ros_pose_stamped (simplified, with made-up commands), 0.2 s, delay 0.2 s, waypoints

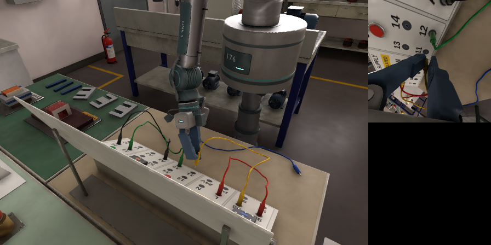R 582 216 890, 22 42 -88, -87 -32 -37, 11. Camera 918 609 1418, -48 -64 -60, -78 62 -4
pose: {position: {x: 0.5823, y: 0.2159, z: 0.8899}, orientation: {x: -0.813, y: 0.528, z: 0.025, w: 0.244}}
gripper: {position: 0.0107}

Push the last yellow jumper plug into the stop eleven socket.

pose: {position: {x: 0.5831, y: 0.2158, z: 0.8890}, orientation: {x: -0.814, y: 0.530, z: 0.022, w: 0.237}}
gripper: {position: 0.0000}
